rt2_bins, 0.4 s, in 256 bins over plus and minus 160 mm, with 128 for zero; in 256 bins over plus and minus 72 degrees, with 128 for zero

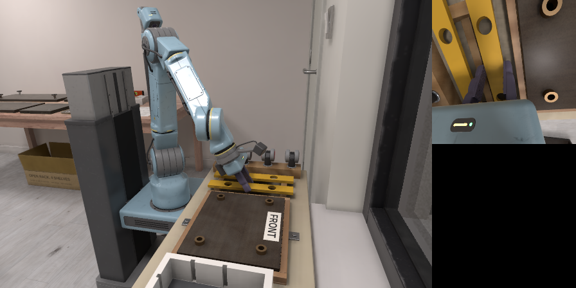R 395 -220 28, 49 0 -87, 0 -100 0, 31. Camera 503 -885 388, -26 91 -33, 96 26 -4

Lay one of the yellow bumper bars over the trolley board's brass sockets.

0 128 128 135 128 128 128 251
